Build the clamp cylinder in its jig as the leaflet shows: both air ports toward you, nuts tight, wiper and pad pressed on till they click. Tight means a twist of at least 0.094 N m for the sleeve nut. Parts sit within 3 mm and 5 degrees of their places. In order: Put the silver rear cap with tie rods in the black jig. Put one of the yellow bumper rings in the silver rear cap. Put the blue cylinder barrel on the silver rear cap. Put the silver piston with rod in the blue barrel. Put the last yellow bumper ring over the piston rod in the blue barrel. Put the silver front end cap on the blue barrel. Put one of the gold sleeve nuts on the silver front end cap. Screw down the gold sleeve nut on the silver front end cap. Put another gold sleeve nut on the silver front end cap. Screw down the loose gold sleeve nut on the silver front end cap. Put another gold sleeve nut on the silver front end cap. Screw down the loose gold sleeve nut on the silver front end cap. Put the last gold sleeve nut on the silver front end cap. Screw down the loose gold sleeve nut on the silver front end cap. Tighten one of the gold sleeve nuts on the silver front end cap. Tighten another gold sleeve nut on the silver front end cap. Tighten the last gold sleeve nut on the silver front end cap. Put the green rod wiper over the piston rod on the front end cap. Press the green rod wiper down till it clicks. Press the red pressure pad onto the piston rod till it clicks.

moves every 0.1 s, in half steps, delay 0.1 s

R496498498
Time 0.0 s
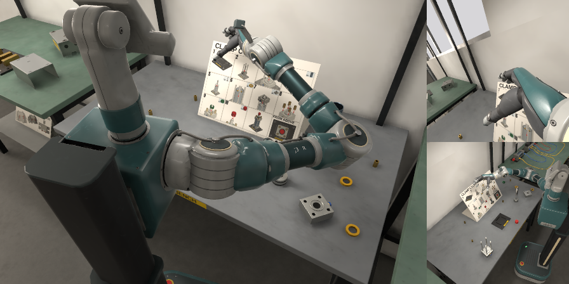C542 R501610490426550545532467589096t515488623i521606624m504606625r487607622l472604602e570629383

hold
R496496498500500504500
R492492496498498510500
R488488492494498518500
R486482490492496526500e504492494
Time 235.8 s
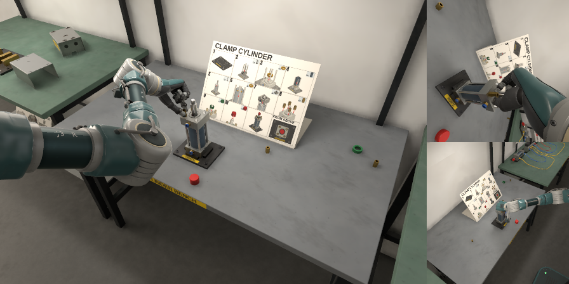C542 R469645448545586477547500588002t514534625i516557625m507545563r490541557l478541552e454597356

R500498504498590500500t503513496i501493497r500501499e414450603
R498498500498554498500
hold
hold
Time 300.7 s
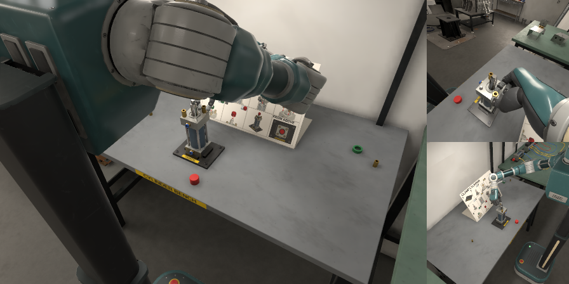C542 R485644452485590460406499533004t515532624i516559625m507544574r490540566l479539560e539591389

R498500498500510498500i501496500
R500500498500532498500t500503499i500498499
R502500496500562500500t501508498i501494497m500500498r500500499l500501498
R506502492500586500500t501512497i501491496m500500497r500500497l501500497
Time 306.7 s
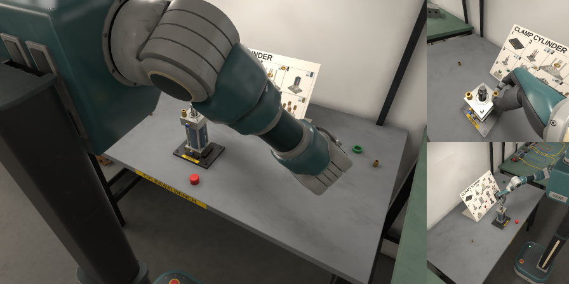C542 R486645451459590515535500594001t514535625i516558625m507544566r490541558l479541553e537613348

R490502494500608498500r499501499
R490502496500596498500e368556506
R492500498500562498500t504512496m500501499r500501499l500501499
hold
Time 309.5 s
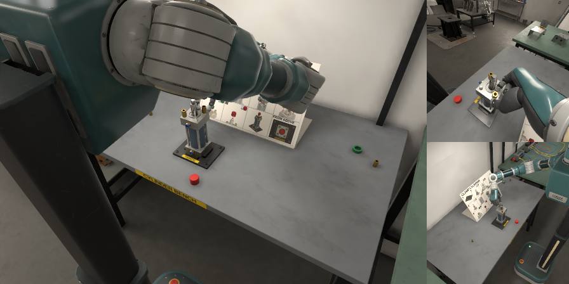C542 R485645452485590459405499532009t515529625i516564626m506543574r490541566l479539559e538591390

hold
R496500500500502498500t500503500i500496500
Rt500506500i500494500
R498500498500504500500i500493500
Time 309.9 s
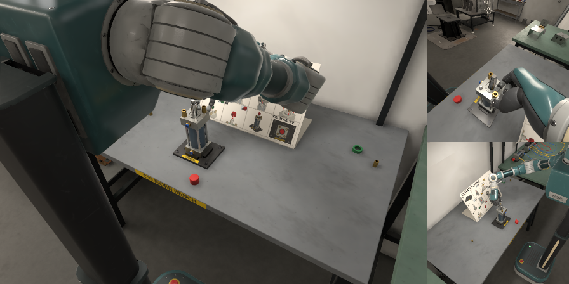C542 R485645452486590459405500532005t515532625i516560626m506543574r490541566l479539559e538591390

R498500498500504500500t500501500i501493500
R498500498500506500500t500502499
R498500498500514500500t500507498i501494497
R500500496500540500500t501512497i501490496m500500497r500500497l500500498
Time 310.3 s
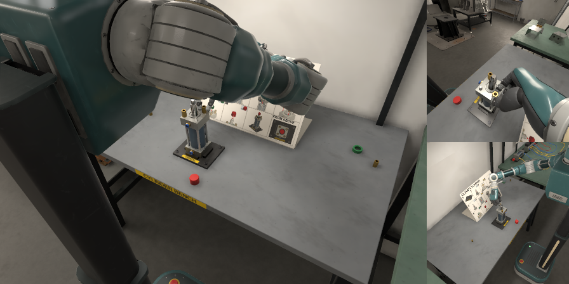C542 R485645452483590460407499537002t515532625i516557627m506543574r490541566l479539559e539591388

R504500496500570498500t502514496i502488495
R506500492500592498500m500500497r500500497l501500497
R502500492502602500500m500500497r500500497
R500500492502600500500m500500497l501501498e524532396
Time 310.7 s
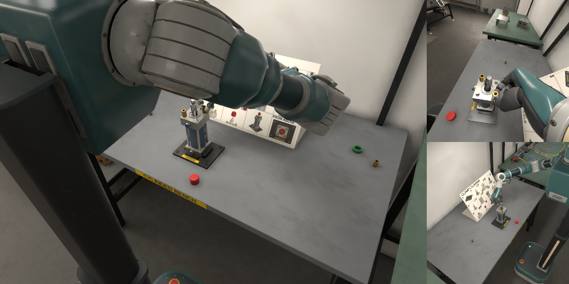C542 R485645452465590475442500582001t514534624i516557626m506543570r490541562l479539556e549595370

R498500492500594500500m500500497r500500497l500500498e501540410
R496502492500592500500e479552422
R494502492500592500500m500500497r500501497l500500498e457564429
R492500492502594500500
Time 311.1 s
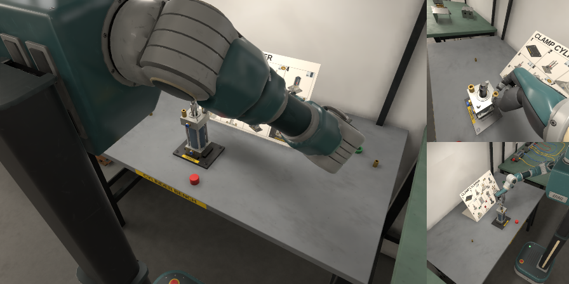C542 R486645451457590498495500600001t514534624i516557626m506544567r490541559l479539554e549601357

R490502492500600498500m500500497r500501498l500501498
R490500492500608498500
R490500494500606498500t504511496m500501498r499501498l500501499
R490500494500596498500e368554506
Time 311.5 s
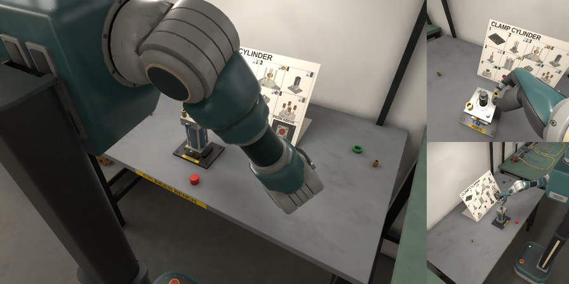C542 R486645450467590529567500574001t513535624i516557626m506544564r490542557l479540552e523621346

R492500496500562498500
Rt505511497r500501499l500501499
hold
hold
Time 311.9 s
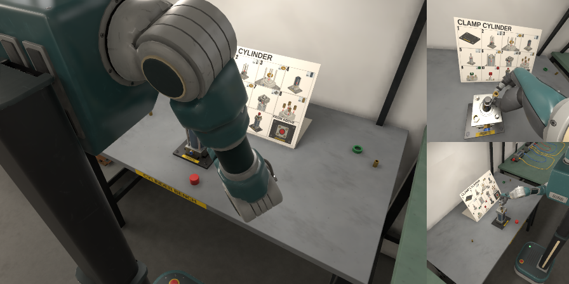C542 R486645450477590537585500553001t514534624i516557626m506545563r490543556l478542551e512625347

hold
R496500502500486500500t503510497i501489496
R498502502500470500500t501504499i500495499
R500502502498446500500t500499500i501500500
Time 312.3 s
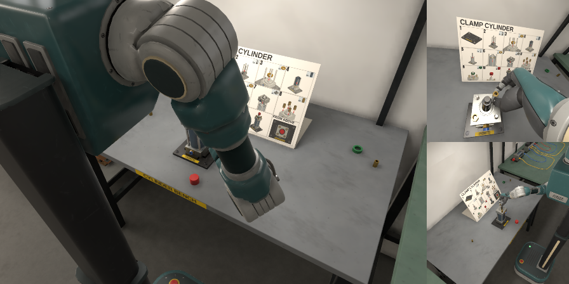C542 R486645450474590535579500561002t515534624i516558626m506545563r490543555l478542551e516624346

R500502504498424500500t500499500i500501500e606456500
R500502508500406500500t500498500i500501499
R500500506500398500500t500497500i500501499
R500498506500400502500t500495500i500504500m500500501r500500501
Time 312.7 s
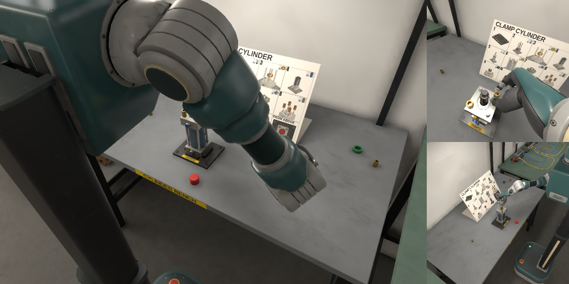C542 R485645451461590517539500592005t515532624i516560626m506545563r490543555l478542551e532617347

R500496506500406502500i499505500m500499505r500499502l500499501
R500498508500410502500t500499500i499503500m500499504r500498506l501498505
R498498508500410500500m500498505r500499504l500498504
R496498508500406500500m500498504r500499506l500500504
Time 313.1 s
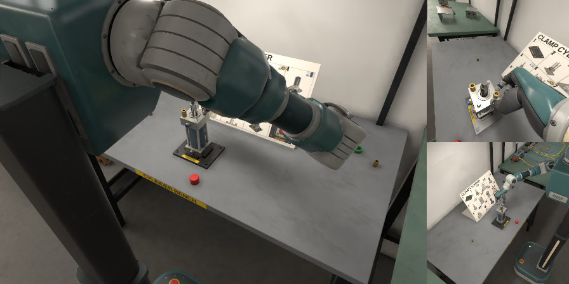C542 R485645451458590490476500597010t515529624i515564626m506544567r490541560l478540554e550600358

R492496508500400502500m500499504r500499505l501499504
R490496506500396502500l501499504
R488496504500398502500m500501502r500500502
R488498502500412500500r500500501
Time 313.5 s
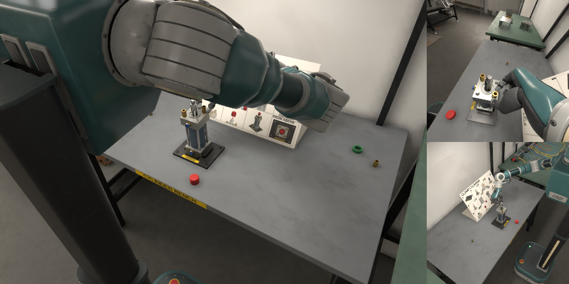C542 R485645452474590466420499560009t515529624i515564626m507542572r490540565l479539559e547593377

R492498500500448500500m500501502
hold
hold
hold
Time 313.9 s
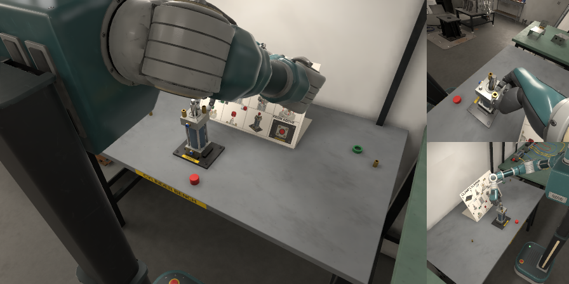C542 R484645452485590460405499532009t515529624i515564626m507543574r490540566l479539559e538591390

hold
hold
R496500500500502498500t500503500i500495500
R498500498500506498500t501505500i501494500
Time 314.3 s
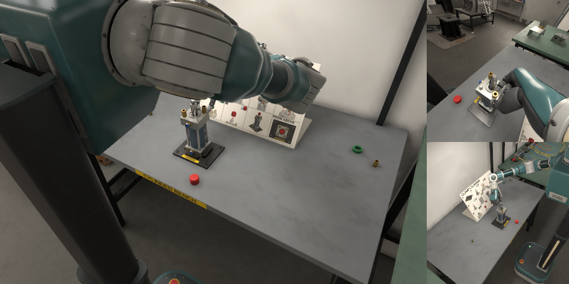C542 R485645452485590460405499532009t515529624i515564626m507543574r490540566l479539559e538591390

R500500498500512500500t500504500i501493499
R500500498500520500500t500499500i501493500
R500500496500544500500t500499500i500497500
R502500494500572500500t501505499i501496498
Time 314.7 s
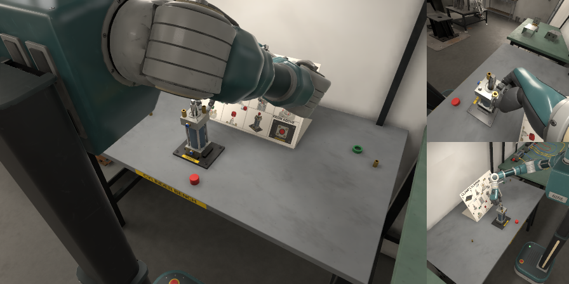C542 R485645452479590463412500547004t515531624i516557626m507543574r490540566l479539559e542592385

R504502492500592500500t501510497i501492496m500500498r500500497l500501498
R504500490500600500500t502513497i502489496m500500497l501500497
R500500490500600500500t502511497i502489496m500500497r500500497l501501497e520532400
R498500492500596500500t501509498m500500497r500500497l501501498e498544408
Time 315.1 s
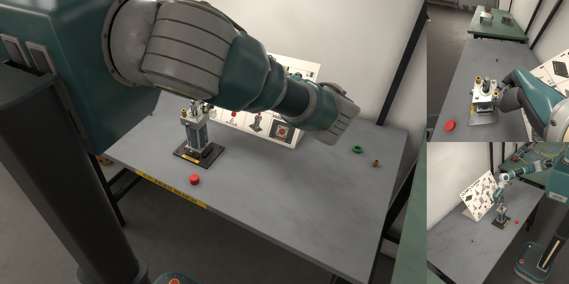C542 R486645451461590482459500591001t515534624i516558626m507543571r490540563l479539556e550597365

R496500492500594500500m500500497r500500497l500500498e473556420
R494500492502592500500m500500497r500500497l500500498e451566431
R492500492502594500500
R492500492500600498500t503509497m500500497r500501497l500501498
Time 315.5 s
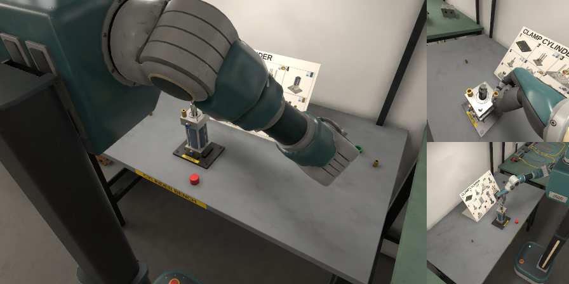C542 R486645451458590509521500598001t514534624i517557625m507543568r490540560l479540554e542609350

R490500492500606498500
R490500492500606498500m500500497l500501498
R490500494502592500500r500501498e372552506
R492498496502558500500
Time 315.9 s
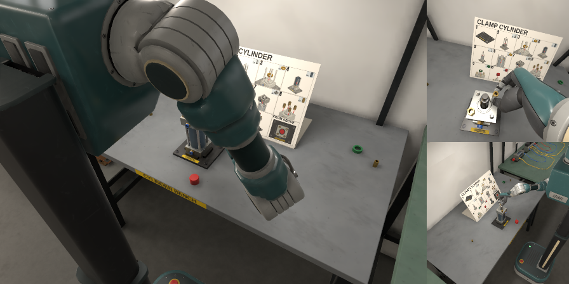C542 R486645450471590532574500567001t514534624i516558625m507543565r490541557l478541552e522622346

Rm500501498r499501499l500501499
hold
R496500500
Ri501489496m500501500r500501500
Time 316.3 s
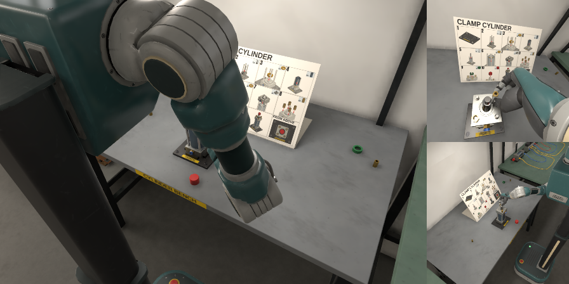C542 R486645450476590537585500553002t514534624i517557625m507544563r490542556l478542551e512625347

R496500500498492498500t501504499i500495498
R496500502498478498500t500499500i501500500m500499500r500499500
R500500502500456500500i501501500m500499500r500499500
R502500504500434500500t500498500i500501500e598462494
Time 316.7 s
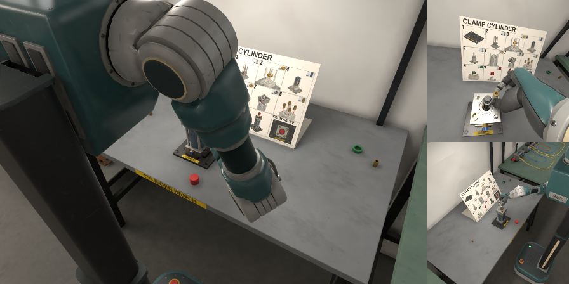C542 R486645451472590533576500565003t514533624i517559626m507544563r490542556l478542551e517623346

R502502504500414500500t500497500i499501500
R502500506498398500500t500497500i499502500
R500498506498396502500
R500496508500402502500t500501500
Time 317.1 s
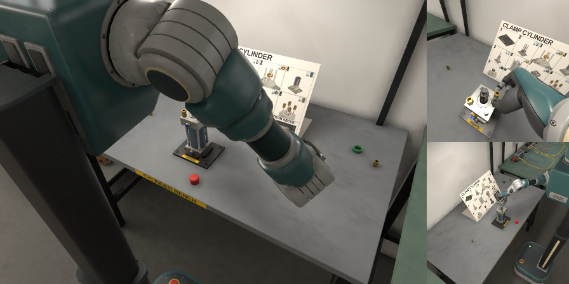C542 R485645451459591508521500598008t514530624i516561626m507544563r490542556l478542551e541610351

R498498506500408502500t501500500i500502499m500500502r500499502l500498503
R500496508500410502500i500502500m500499507r500499506l500499503
R498496508500410502500m500499505r500500505l501498506
R494496508500404502500r500500503l501500504
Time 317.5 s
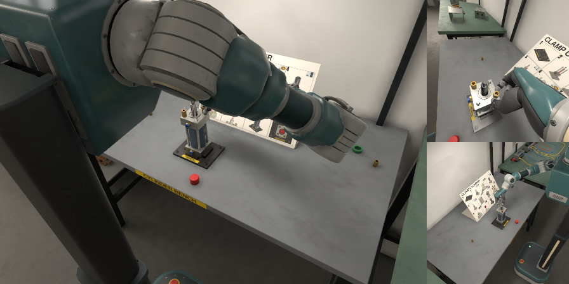C542 R485645452460590485466500594008t515530624i516564625m507543567r490540560l478541554e550598361

R490498506500396502500m499500502r500500502l500500503
R490496506500396502500t500500501r500500502l500500502
R490496504500404502500m500500502r500500502
R492496502500434500500m500500502r500500502
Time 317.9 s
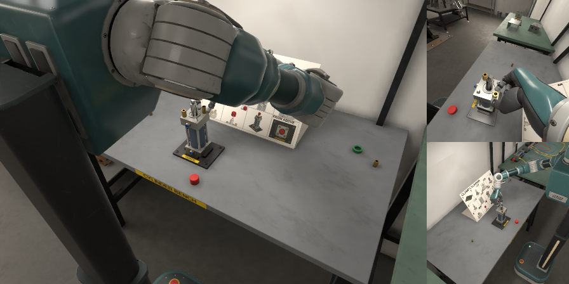C542 R485645452480590462410499544008t515530625i516564626m506543570r490541563l478540558e541592386

R494498498500470500500m500500502r500500502l501500501
Rm500500502
Rm500500502r500500501l500499501
Rm500500502
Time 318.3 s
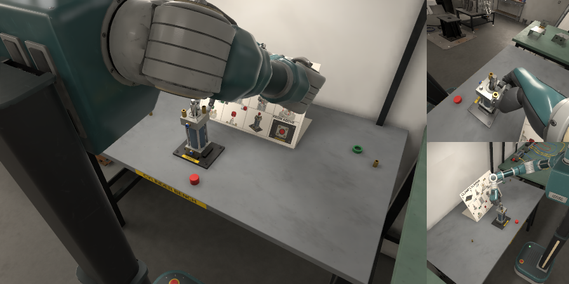C542 R484645452485590459405499532008t515530625i516564626m506543572r490541565l479540559e538591390

Ri499500500m500501502
Rt501503500i500497500
R498500500t500507500i500494500
Ri500494500
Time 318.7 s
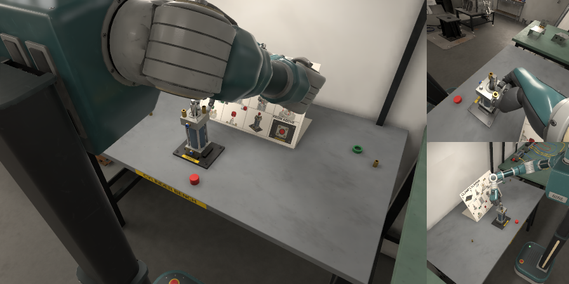C542 R484645452485590459405499532005t515532625i516561626m506543574r490541566l478539560e538591390

R498500500500502500500t500501499i501493499
R496500500500504500500i501493500
R496500500500506500500t501508498i501495499
R500498498500510498500t501514497i501493497m500500497r500500498l501501498
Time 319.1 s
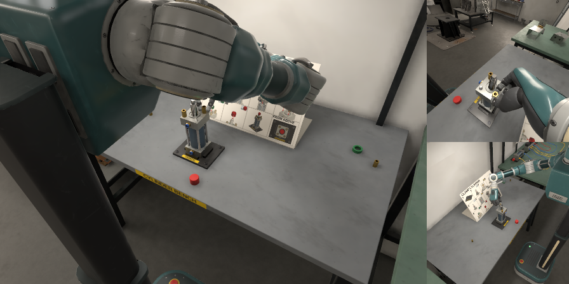C542 R484645452484590460406499534003t515532625i516557627m506544574r490541566l478539560e539591389

R502500496500534498500t502518496i502489495r500500497
R502500496500566500500m500500497r500500497l501501497
R504500494500590500500t502514495m500500497r500500497
R502500492500600500500i502488495m500500497r500500497l500500498
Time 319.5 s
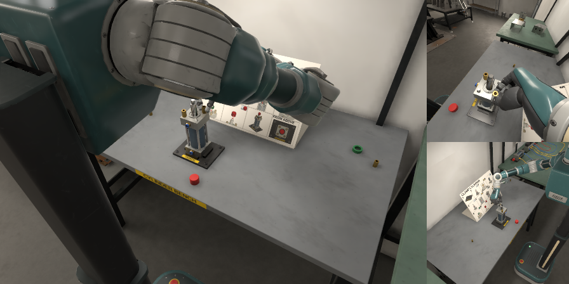C542 R485645452471590468426500568001t515535625i516558626m506544570r490541562l479540556e546594377

R498500492502600500500t501513496m500500497r500500497l500500498e528530396
R498500492502596500500e506538406
R496500492500592500500m500500497r500501497l500501498e485548420
R494500494500592500500e461560429
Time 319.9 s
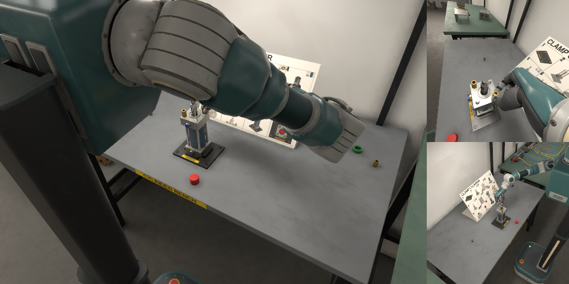C542 R486645451458590493484500599001t514535625i516558626m507544567r490541559l479540554e549601358

R494500494500592500500t503513496m500500497r500501498l500501498
R492500494500600500500
R492502494500608498500t504513496m500501498r500501498l500501498
R492500494500608498500
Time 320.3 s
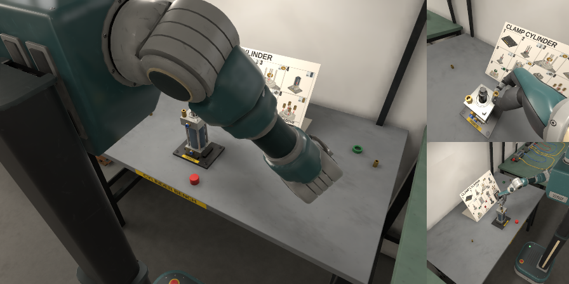C542 R486645451460590518541500591001t513535625i516558626m507544564r490542557l478541552e538612349

R490500496500600498500e362560504
R492500498500568498500
R494500500500532498500
hold
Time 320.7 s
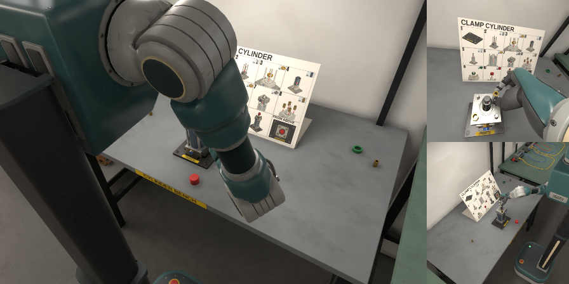C542 R486645450477590537584499554001t513535625i516558626m507545563r490542556l478542551e512625347

R498502500498502500500
Rt506513496m500500499r499501500
R496500500
R496500502498494498500t503507498i501493498
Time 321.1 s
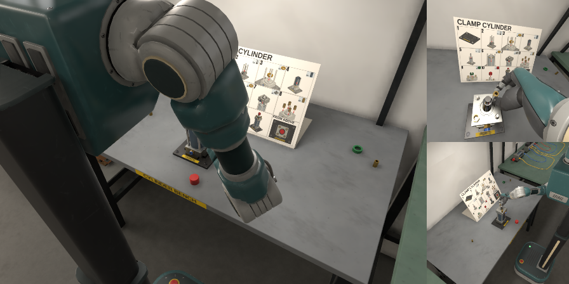C542 R486645450477590537585500553001t514535625i516558626m507545563r490543556l478542551e512625347

R498502504498480498500t499501500i500499500m500500501r501499500
R500502504498462500500t499499500i500501500
R502502504498444500500t500499500i500501500
R502502504498428500500t501498500i500502500e604454500
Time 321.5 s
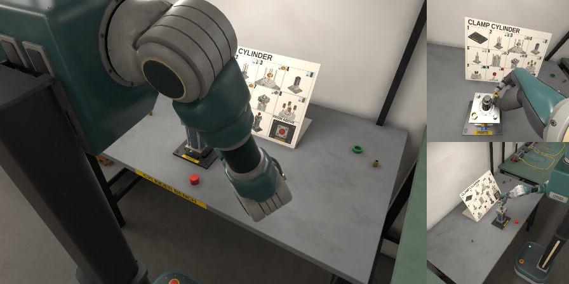C542 R486645451471590532574500567004t513533625i516559626m507545564r491542556l478542551e517624347

R502502506500414500500t500498500i499503500
R500502506498406500500t500496499i499504499m500499503r499500503l500499501
R500500506498406500500t501497499m500499505r499499504l501498505
R498498506498408502500m500500505r500499507l500499503
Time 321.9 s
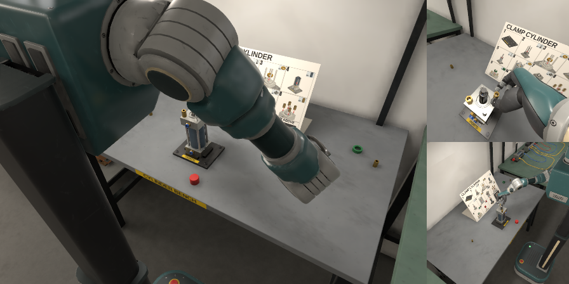C542 R485645451458591507516500599009t514529624i515563625m507544567r490541558l478541553e542608352

R498500506500414502500t501500500m500501504l501498505
R498498506500432502500m499501503r500499504l500499504
R498498502500462502500r500500502
Rm500500502r500500502l500500502
